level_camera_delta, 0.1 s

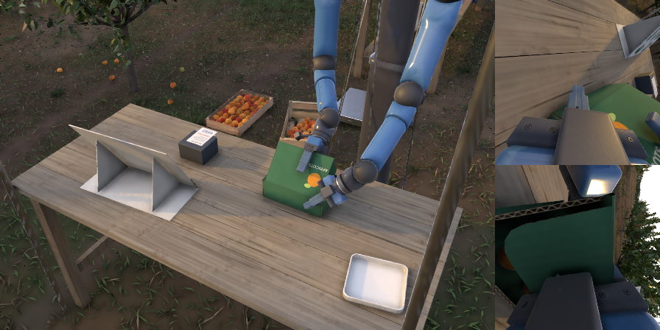R 163 995 1234, -45 53 -72, -29 -85 -45, 67. L 171 1048 1127, -76 65 4, -40 -51 76, 0. Base. Camera 1120, -2 61 79, 100 3 0

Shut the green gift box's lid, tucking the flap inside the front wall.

R500501499497499503527 L500500500500500500500 B500500500
